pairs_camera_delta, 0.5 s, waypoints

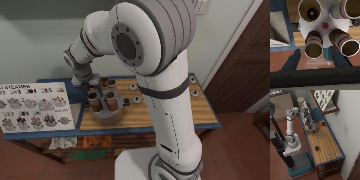R -213 21 637, 0 64 77, 100 -4 4, 71. Base. Camera 753, 0 -64 -77

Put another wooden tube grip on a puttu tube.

position x=+104 y=-27 z=-19 rotation rx=-0.4 ry=+0.8 rz=-0.1 | base forward=+0 left=+0 turn_left=+0.0
